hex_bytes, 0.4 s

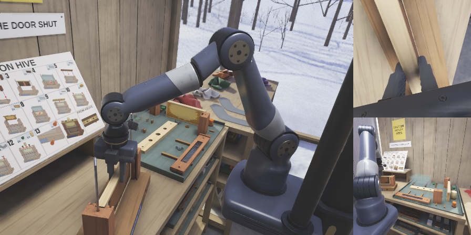R -132 489 581, 1 100 0, 99 -1 -12, 22. Base. Camera 639, 4 43 90, 100 -9 0

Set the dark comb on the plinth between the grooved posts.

8047F583D8157F7800B1F800800800
